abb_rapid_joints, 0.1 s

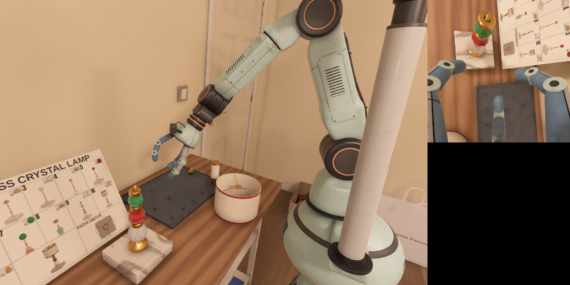R joints -15 13 122 63 23 -11, 469 222 276, 35 47 -81, 86 -51 7, 68, tips 0 -61 146, 30 17 147, -27 16 146. Torso joints 321. Base. Camera 13 726 612, 46 -81 -35, -86 -51 7
MoveAbsJ [-15.2,13.1,122.2,62.8,23.3,-10.8], vmax, fine, tool0;
g_MoveTo 68.3;
Set_thumb [0.0,-60.9,146.4];
Set_index [30.0,17.4,147.0];
Set_middle [-26.5,15.7,145.7];
Set_torso [320.8];
Set_base [0.0,0.0,0.0];

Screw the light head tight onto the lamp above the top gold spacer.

MoveAbsJ [-9.3,12.4,122.5,55.1,25.7,-14.7], vmax, fine, tool0;
g_MoveTo 72.3;
Set_thumb [0.0,-67.3,147.1];
Set_index [27.7,16.0,146.0];
Set_middle [-27.4,16.0,145.6];
Set_base [0.0,0.2,0.0];
